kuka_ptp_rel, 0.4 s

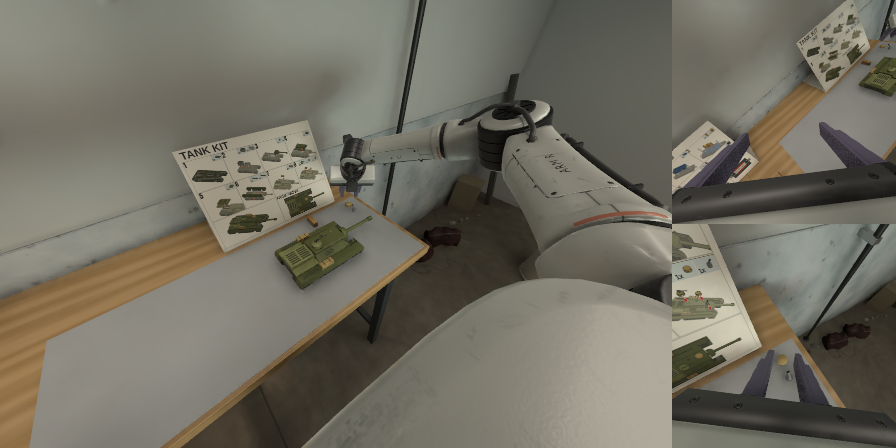R joints 99 50 -121 75 -114 54 75, 651 -473 67, 47 -34 -82, -58 -81 0, 36. L joints 62 76 -21 128 -94 85 10, 466 295 351, 71 -23 -66, -50 -83 -25, 128. Torso joints 378. Base. Camera 138 -49 512, 61 -43 -67, -58 -81 0

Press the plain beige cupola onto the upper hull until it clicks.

R: PTP_REL {A1 -2.50, A2 -2.07, A3 -1.48, A4 -4.38, A5 1.72, A6 -3.93, A7 -0.62}
L: PTP_REL {A1 0.04, A2 -0.05, A3 -0.02, A4 -0.03, A5 -0.02, A6 0.05, A7 -0.01}
